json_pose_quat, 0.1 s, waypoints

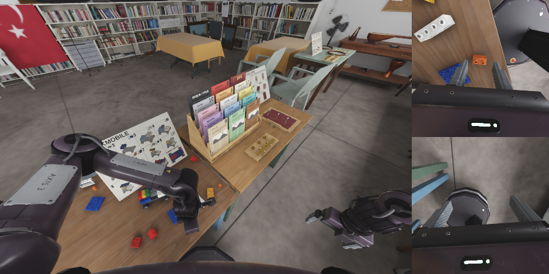R 236 -451 104, -1 0 -100, -63 -77 0, 110. L 280 58 62, 0 0 -100, -97 -26 0, 46. Base. Head 0 46. Camera 135 -3 718, 70 0 -72, 0 -100 0
{"right": {"position": [0.236, -0.451, 0.104], "rotation": [0.001, -0.942, 0.337, 0.003], "gripper": 0.110}, "left": {"position": [0.280, 0.058, 0.062], "rotation": [0.001, 0.792, -0.610, -0.001], "gripper": 0.046}, "base": [0.000, 0.000, 0.000], "head": [-0.001, 0.798]}

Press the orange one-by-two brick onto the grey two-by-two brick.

{"right": {"position": [0.236, -0.450, 0.104], "rotation": [0.002, -0.941, 0.338, -0.001]}, "left": {"position": [0.280, 0.058, 0.063], "rotation": [0.000, 0.793, -0.609, -0.002]}, "head": [0.001, 0.800]}
